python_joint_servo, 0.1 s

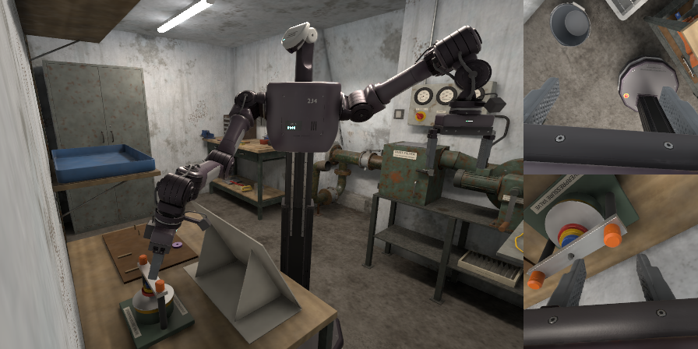R joints 41 14 -9 56 -4 -91 77, 660 -363 1015, 8 -29 -95, 96 26 0, 55. L joints 142 49 -141 89 -84 31 117, 500 377 1266, 0 0 -100, 0 -100 0, 110. Torso joints 901. Base. Camera 1223 -33 1410, -96 -11 -25, -12 99 0
right.servo_j([0.722, 0.251, -0.153, 0.983, -0.067, -1.591, 1.337])
right.gripper.move(0.055)
left.servo_j([2.487, 0.853, -2.457, 1.562, -1.462, 0.550, 2.050])
left.gripper.move(0.110)
torso.move(0.901)
base.move(0.000, 0.000, 0.000)

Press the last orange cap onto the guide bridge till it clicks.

right.servo_j([0.666, 0.303, -0.162, 1.144, -0.081, -1.661, 1.315])
right.gripper.move(0.088)
left.servo_j([2.487, 0.854, -2.457, 1.563, -1.463, 0.549, 2.051])
